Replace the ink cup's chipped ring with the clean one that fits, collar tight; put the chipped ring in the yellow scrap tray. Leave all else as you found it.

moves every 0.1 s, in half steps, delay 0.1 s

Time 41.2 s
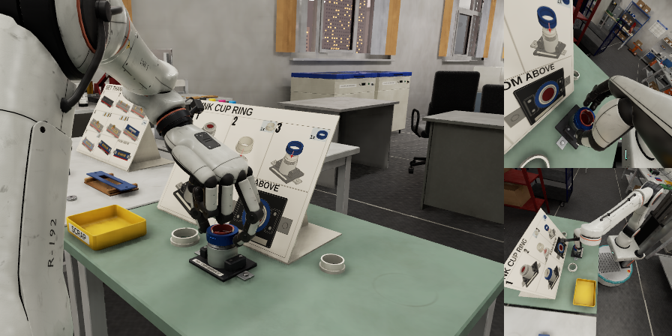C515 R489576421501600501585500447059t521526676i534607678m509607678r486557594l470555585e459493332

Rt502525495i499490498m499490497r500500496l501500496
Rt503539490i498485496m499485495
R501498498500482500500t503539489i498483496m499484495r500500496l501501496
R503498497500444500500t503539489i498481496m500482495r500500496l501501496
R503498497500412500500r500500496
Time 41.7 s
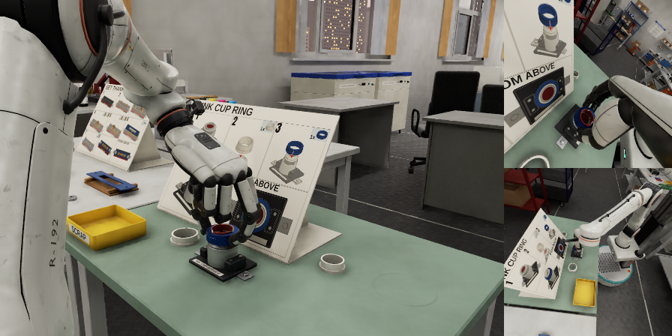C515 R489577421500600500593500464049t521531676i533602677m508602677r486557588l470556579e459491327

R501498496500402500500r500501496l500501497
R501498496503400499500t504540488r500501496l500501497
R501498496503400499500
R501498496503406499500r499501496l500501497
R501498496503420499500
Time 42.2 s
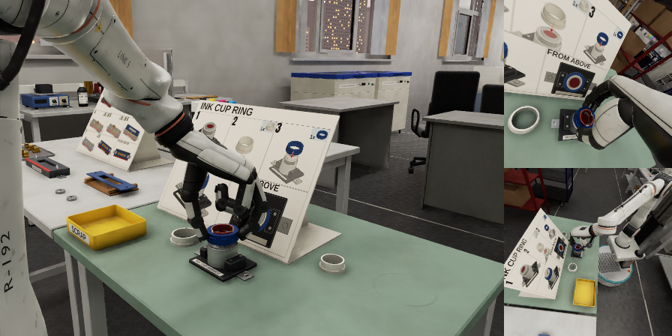C515 R489576421500600498590501544049t522531676i534601678m509601677r486558583l470558575e460485300

R501498496504432501500
R501498498504438501500t502538489i498483496m499484495r500502498l500501499
R501498498504444501500
R501498498502452501500t502536490m500484495r500502499
R501498496502458501500r499502499
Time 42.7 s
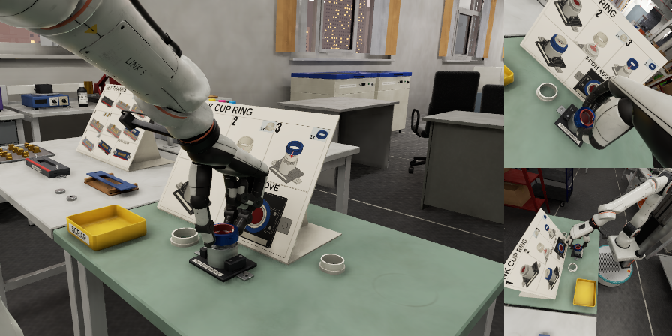C515 R489576420500600499545501589049t521531676i534602678m508602677r486560580l469559572e460485291

R501498496502460501500t503535490i498484496
R501498498502458501500m500484495
R501498498502458501500t503534491
R503498499501458503500
R503498499499458502500
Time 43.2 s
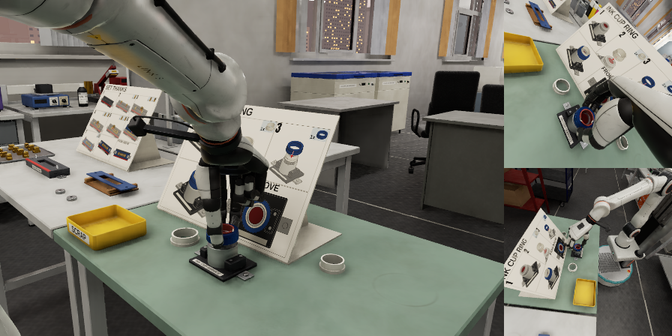C515 R489576420501600500511500599049t521531676i534602678m509602677r485561579l469559572e460484293

R501500498500458500500
R501500498502456501500
R501498498501450503500
R501498498499442502500
R501500498499440502500
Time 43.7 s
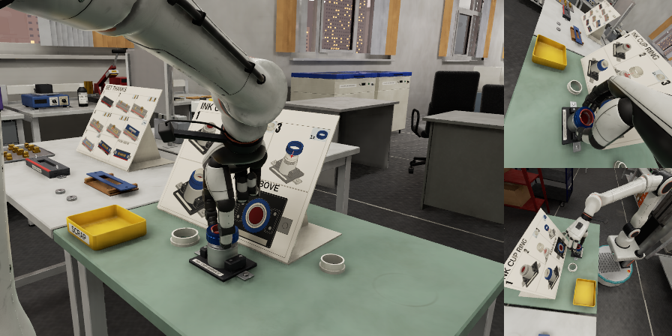C515 R489576420501600500467500595049t522531676i534602678m509602677r485561579l469559572e464485301

R501498498499432502500
R501498498497422501500
R501496498497416501500
R501496498497408503500
R501494498497404503500
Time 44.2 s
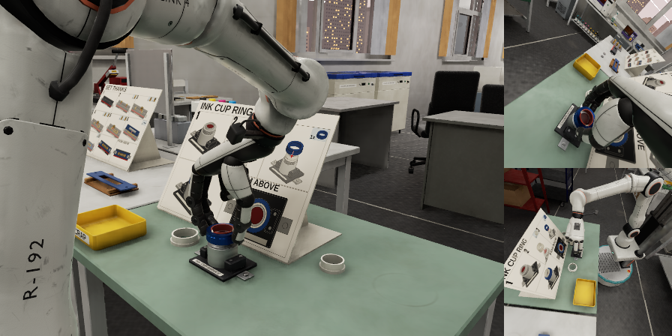C515 R489576421501600502409500542049t521531676i534602678m509602678r485561579l469559572e474490320

R501494498496408500500
R500496500496416500500
R498498499494442500500
R498500499494476500500
hold
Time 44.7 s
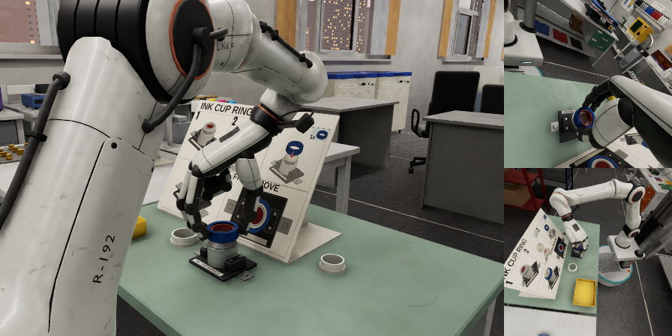C515 R489575421500600502402500482049t521531676i534602678m509602678r485561579l469559572e479498337

hold
hold
hold
R501484498
R500470496500502500500
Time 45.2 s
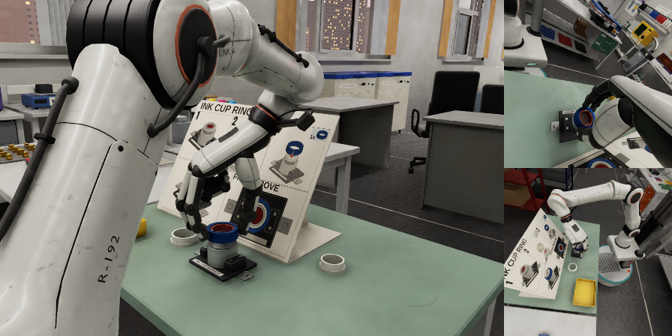C515 R489574421500600500402500481049t521531676i534602678m509602678r485561579l469559572e480499338

R495452491500510500500
R487446484500518500500
R473458472500528500500
R461480458500534500500
R452494448502536501500
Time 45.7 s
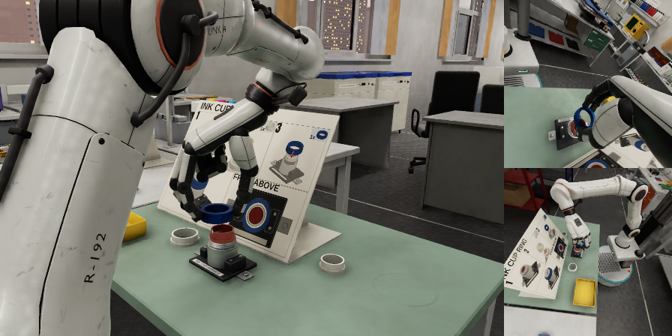C515 R485564416500600499400500498049t521531676i534602678m509602678r485561579l469559572e475492326

R447504444502536501500
R450524448502532501500
R459546458501526503500
R474574472501514503500
R487590484
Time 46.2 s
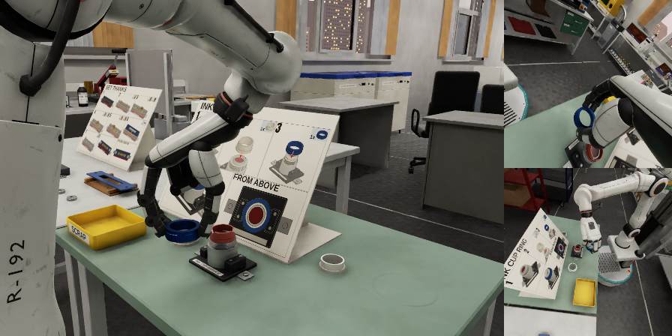C515 R472574404500600499404500527049t521531676i534602678m509602678r485561579l469559572e466486308

R495580491
R499556497
R501528498
R501508498
hold
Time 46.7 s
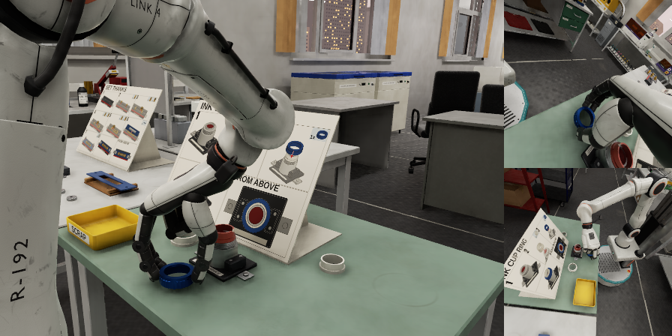C515 R471587403500600500404500527049t521531676i534602678m509602678r485561579l469559572e467486310

R501498498
hold
R501502498
R501506498
R501508498
R501508498
